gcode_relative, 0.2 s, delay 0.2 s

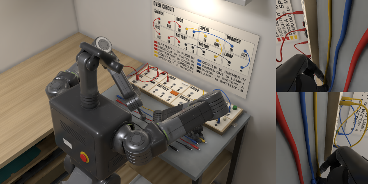R 435 -237 12, 5 -82 -57, 100 4 3, 0, tips 15 37 125, 16 57 126, 7 44 65, -10 41 58, -22 41 52. L 430 233 12, -2 82 -57, -100 -4 -3, 0, tips 14 -38 124, 16 -58 125, 7 -44 65, -10 -41 58, -21 -40 53. Base. Camera -477 -747 1186, 54 53 -65, 67 -74 -5

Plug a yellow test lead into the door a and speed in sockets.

T1 G91 G1 X0.0 Y7.3 Z27.1 A5.7 B1.0 C0.9 S0.0
T1 M100 (thumb) -0.4 -3.6 1.3
T1 M100 (index) -0.2 3.9 1.9
T1 M100 (middle) 0.0 0.0 1.2
T1 M100 (ring) -0.4 1.3 -0.3
T1 M100 (little) -0.3 1.0 -0.4
T2 G91 G1 X-0.5 Y-7.5 Z26.5 A-5.7 B1.5 C-1.9 S0.0
T2 M100 (thumb) -0.1 3.7 1.6
T2 M100 (index) -0.4 -4.5 1.9
T2 M100 (middle) 0.1 -0.7 1.3
T2 M100 (ring) -1.0 -1.1 1.2
